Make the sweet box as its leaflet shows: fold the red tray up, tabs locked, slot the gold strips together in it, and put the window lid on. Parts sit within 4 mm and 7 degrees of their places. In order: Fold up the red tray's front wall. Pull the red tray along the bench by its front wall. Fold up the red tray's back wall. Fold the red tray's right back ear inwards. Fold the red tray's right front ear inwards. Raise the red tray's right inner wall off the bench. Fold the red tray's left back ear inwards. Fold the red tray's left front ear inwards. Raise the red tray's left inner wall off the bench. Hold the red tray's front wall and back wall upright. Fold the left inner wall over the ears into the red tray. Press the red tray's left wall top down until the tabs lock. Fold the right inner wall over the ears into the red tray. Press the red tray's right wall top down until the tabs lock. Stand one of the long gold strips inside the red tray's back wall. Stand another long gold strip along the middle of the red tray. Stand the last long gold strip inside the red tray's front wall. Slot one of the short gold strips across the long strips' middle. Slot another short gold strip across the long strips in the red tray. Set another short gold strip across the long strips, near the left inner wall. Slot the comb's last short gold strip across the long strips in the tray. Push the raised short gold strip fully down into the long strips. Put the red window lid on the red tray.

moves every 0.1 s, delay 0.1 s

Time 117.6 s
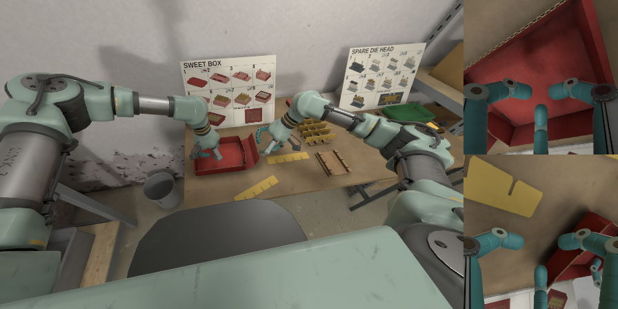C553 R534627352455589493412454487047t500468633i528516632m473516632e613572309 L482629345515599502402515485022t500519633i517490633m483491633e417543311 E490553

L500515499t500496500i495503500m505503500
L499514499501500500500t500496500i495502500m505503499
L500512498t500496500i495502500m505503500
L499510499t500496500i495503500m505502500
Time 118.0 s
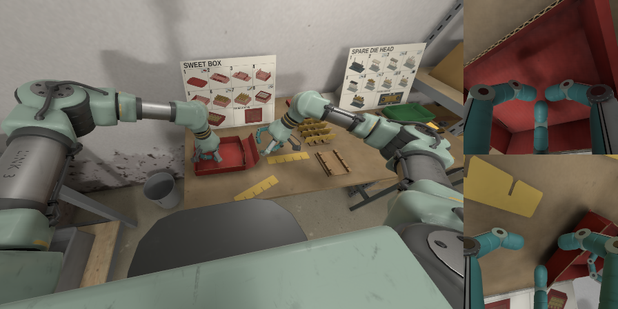C553 R534627352455589493412454487047t500468633i528516632m473516632e613572309 L482634345516599502402516485010t500513633i511493633m489494633e417547311 E490553

L500511498t500495500i495503500m505502500
L499511498t500495500i495503500m505503500
L500512498t500496500m504502499
L499512498t500496501
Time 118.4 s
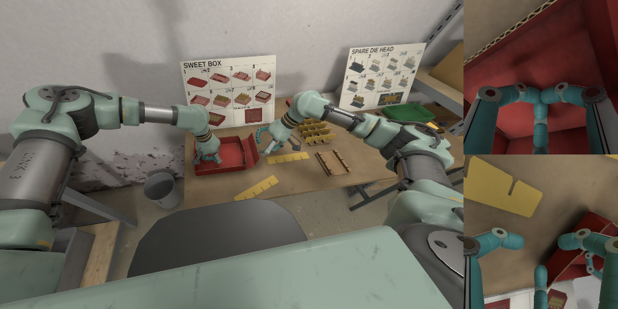C553 R534627353455589493412454487047t500468633i528516632m473516632e613572309 L482636345516599503402516485000t500508632i507496633m493496633e417549312 E490553

Lt500497498i494503496m506503496
Lt500491494i485508488m515508488
Lt500485488i478513478m522513478
Lt500484488i477514477m523514477
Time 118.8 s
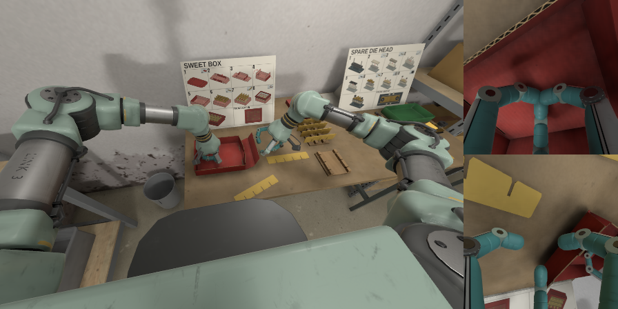C553 R534627353455589493412454487047t500468633i528516632m473516632e613573310 L482636346516599504402516485000t500506630i506496631m494496631e417549312 E490553

hold
R495498500500500501500 Lt500485488i478513478
R487498501
R479494501500501502500
R474488499500501503500
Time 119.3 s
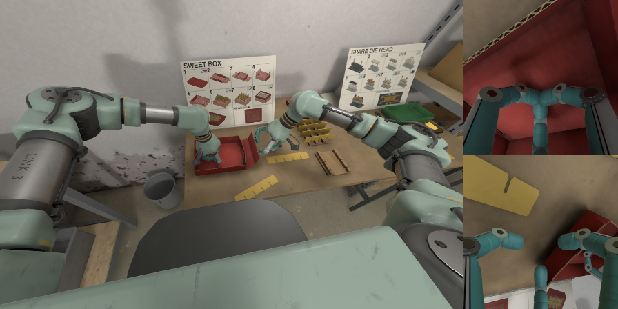C553 R531627353454588493413453487047t500468633i528516632m473516632e611573311 L482636346515599503402516485000t500506630i505496631m494496631e417549312 E490553

R472484497500500504500
R471482496499500505500
R469485495499500505500 Lt500488491i481511483m519512483
R468489495499500505500 Lt500492494i486509488m514509488
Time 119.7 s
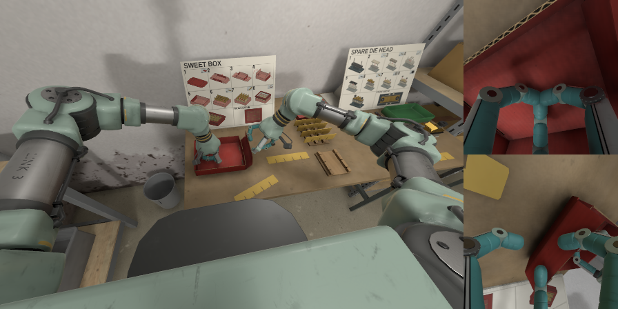C553 R522622352449586493415449488047t500468633i528516632m473516632e607573314 L482636346515599503402516485000t500506630i505496631m494496631e417549312 E490553

R467495495499500505500 Lt500496497i492506493m509506493
R468500495499500505500 Lt500495497i491506493m510507493
R471504495499500505500 Lt500488492i483511485m518511484
R477508496500500505500 Lt500485489i479513479m522513479
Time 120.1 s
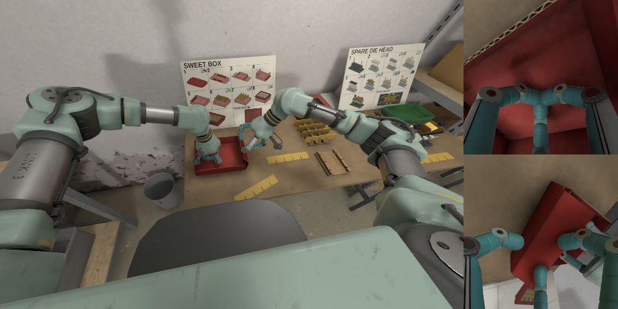C553 R512621351445583492418444488047t500468633i528516632m473516632e602575317 L482636346515599503402516485000t500507630i505497630m494497631e417549312 E490553

R483511497500500501500i499500501
R488513499501500493500 Lt500484489i478513479
R491514499502500484500i499500501
R494514500504500477500 Lt500484488m522513478
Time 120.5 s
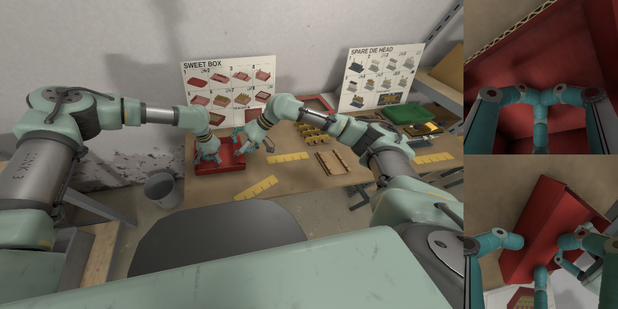C553 R507625350448585492416448488046t500469633i527516633m473516632e598577319 L482636346515599503402515485000t500506630i505497631m494497631e417549312 E490553

R495513499504500473500 Lt500488491i482511483m518511483
R497511499505500471500 Lt500492494i487509488m514509488
R499510500504501471500i501500500 Lt500496497i492506493m509506493
R502509501504501473500 Lt500500501i497503498m503503498
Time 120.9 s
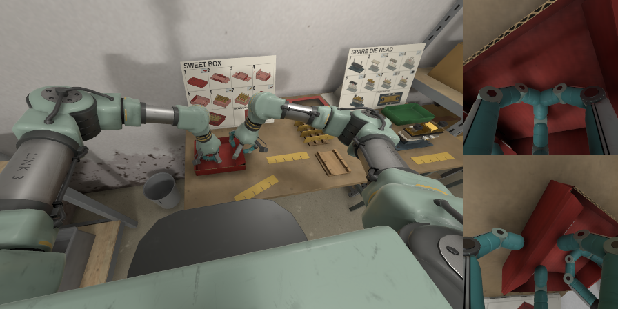C553 R507630350476597496404476486046t500469633i526516633m473516632e586570327 L482636346515599503402516485000t500507630i505497630m494497631e418549312 E490553

R504508501504500478500 Lt500502501i500501500m500502500
R505508501503500483500 Lt500499499i497504497m504504497
R506508501502500489500i501499501 Lt500492495i487509489m513509489
R506507501 Lt500486490i480513480m521513480
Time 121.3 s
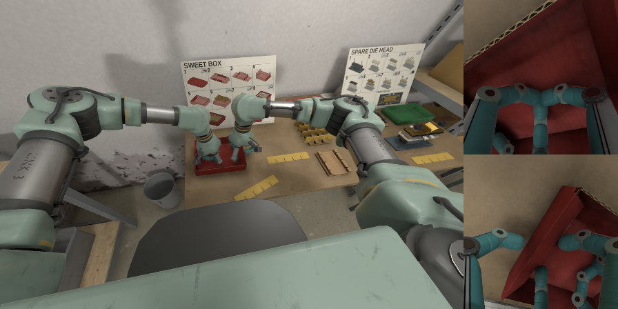C553 R509633350498600500401498486047t500469633i527517633m473516632e578566331 L483637346515599503402515485000t500507629i506496630m494496630e418549312 E490553

R505506500i501499500m499499501 Lt500485490i479513480m521513479
Lt500485489m521513479
Lm522513479
R501500500
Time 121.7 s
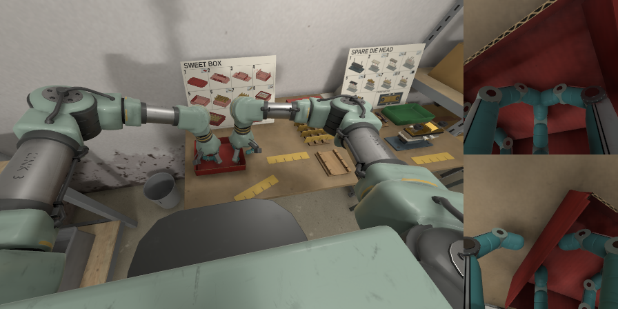C553 R510634351499600500401500486047t500469633i527517633m473516633e578566331 L483636346515599503402515485000t500506629i506497630m494497630e418549312 E490553

Rm500499500 Lt500485489i479513479
Li478513479
Rt500503500i497497500m503497500
Rt500504500i496497500m504497500 Lt500488492i482511484m519511484
R500499499 Lt500492495i486508489m514509489
Rt500505500i496497500m505496500 Lt500496498i491505494m509506494
Rt500506500i495497500m505496499 Lt500500501i496502498m504503498
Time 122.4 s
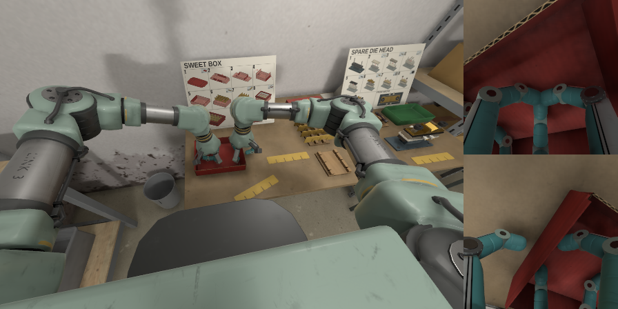C553 R510634351499600500401500486042t500472633i525515633m475515634e578566331 L483636346515599503402516485000t500506630i506497630m494496631e418549312 E490553

R500500500i495496499m505496499 Lt500499500i495503497m505504497
Rt500503500i495496499m506496499 Lt500492495i486508489m514509489
Rt500502500i495496499 Lt500486489i479512480m521513479
Rt500502500i495496499m505496499 Lt500485489i478513479m522513478
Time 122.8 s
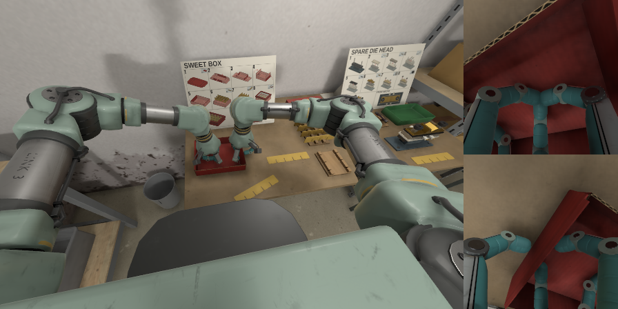C553 R510634350499600500401500486032t500478633i521513633m479513634e577566331 L483636346515599503402516485000t500506630i506496630m494496631e418549312 E490553

Rt500503500i495496499m505496499
Rt500503500i495496499m505496499 Lt500485489m523513479
Rt500503500i495496499m505496499
Rt500503500i495496499m505496499
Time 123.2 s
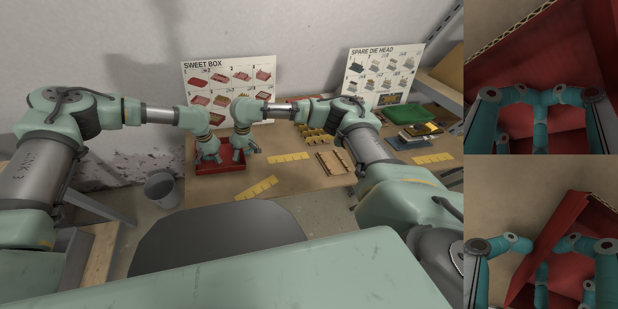C553 R510634350499600500401500486025t500481633i518512634m482512634e577566331 L483636346515599503402516485000t500506630i505496630m494496631e418549312 E490553

Rt500504500i495496499m506496499 Lm523514478
Rt500499500i495496499m506495499
Rt500498499i495495498m506495498
Ri494495498m506495498
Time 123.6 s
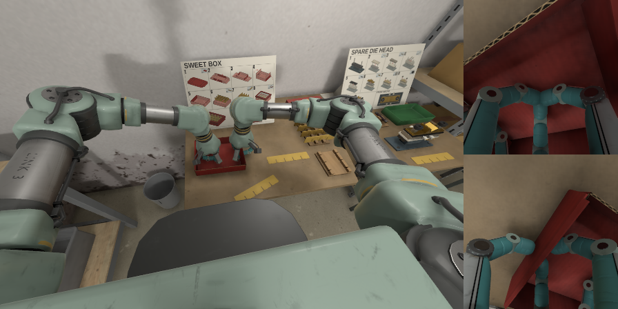C553 R510634351499600500401500486020t500482633i515510634m485510635e577566331 L483636346515599503402516485000t500506630i505496631m494496631e418549312 E490553

Rm506495498
Ri495495499m506495498
Ri495495499m506495498
Ri494495498m506495498
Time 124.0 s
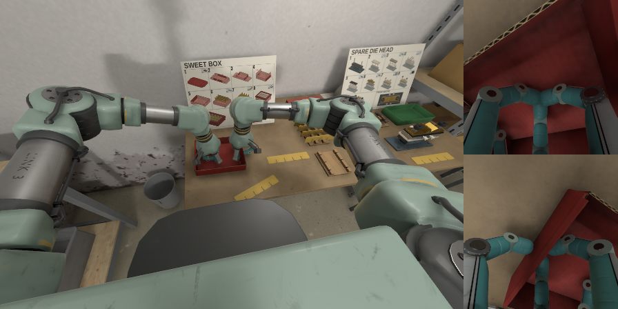C553 R510634350499600500401499486016t500481633i513509634m488509635e577566331 L483636346516599503402516485000t500506630i505496631m494496631e418549312 E490553

Ri494495498m506494498
Ri494495498m506494498
Ri494495498m506494498
Rt500501500i496496498m504496497
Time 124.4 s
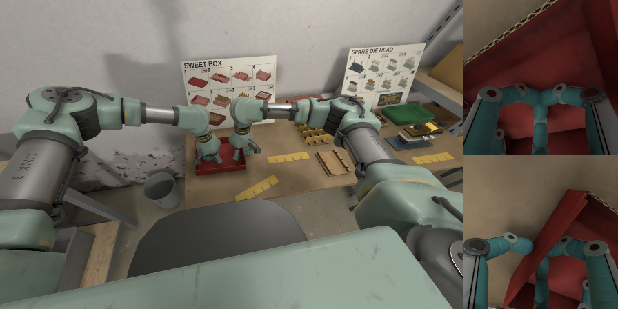C553 R510634350499600500401499486012t500481633i509507635m491507635e577566331 L483636346516599503402516485000t500506630i505496631m494496631e418549312 E490553

Rt500506497i492494493m508493492
Rt500511494i486490487m514490486
Rt500514491i482488481m518487481
Rt500512493i483488483
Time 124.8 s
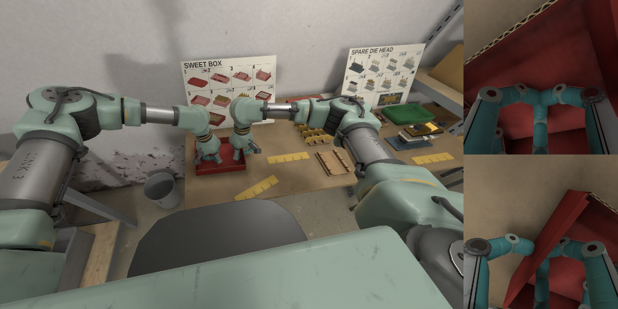C553 R510635350500600500401500486006t500484631i507506634m493506634e577567331 L483636346515599503402516485000t500506630i505496631m494496631e418549312 E490553

R500497501498500500500t500512494i482488483m518488483
R500496501496500500500t500511494
R499496501494500499500
R499496502492500499500m518489482
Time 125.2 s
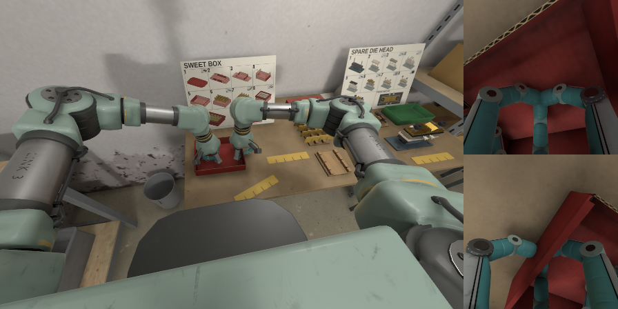C553 R511635350500600498401500486003t500486630i506505634m495505633e577566331 L482636346515599503402516485000t500506630i505496631m494496631e418549312 E490553

R499495502491500498500
R499494503489500499500
R500494503488500498500
R500494503487500499500
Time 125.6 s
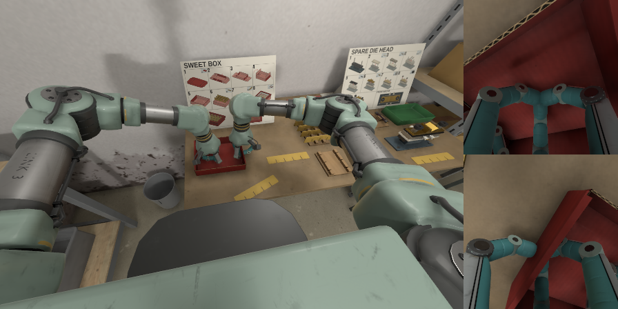C553 R510635351502599487401500486003t500486631i506505634m495505633e573566332 L482636346515599503402516485000t500506630i505496631m494496631e418549312 E490553

R500494503488500498500
R501494503488500499500
R501494503489500498500i483489481m516488483
R501494503490500499500
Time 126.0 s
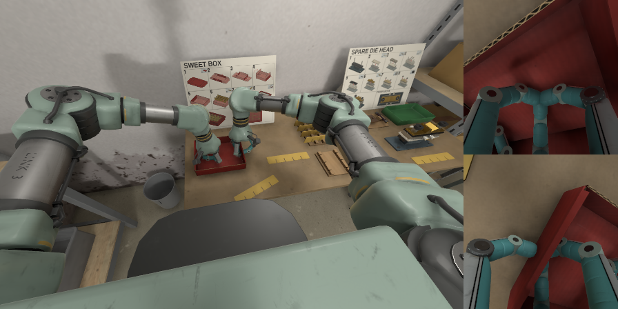C553 R511634351503597474401500486002t500486630i506505634m495505633e569565332 L483636346516599504402516485000t500506630i505496631m494496631e418549312 E490553

R501494503493500499500
R501494502t500511494i482488481m519488483
hold
hold
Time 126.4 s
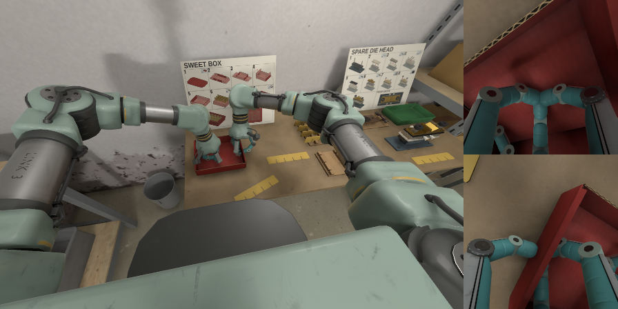C553 R511633351504594467401499486002t500487631i505505635m495504634e566565333 L483636346516599504402516485000t500506630i505496631m494496631e418549312 E490553

hold
L500499499500500500500
hold
Rt500511492i482487479m518488481
Lt500484487i478513478
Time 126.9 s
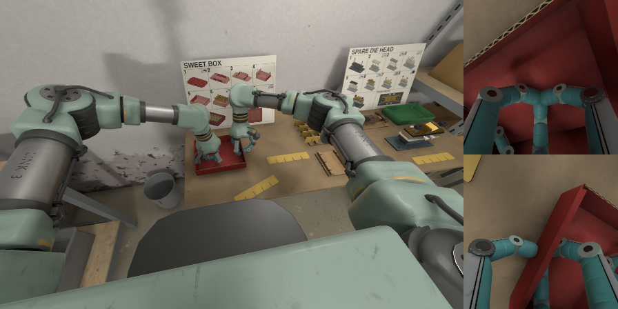C553 R511633352504594467401499485002t500487631i505505635m495504634e566564333 L483635346515599504402516485000t500506631i505497631m495497631e418548311 E490553

R501498498
L500498498
hold
Ri483487479m517488481 L500499499t500485487i478512477m522513477
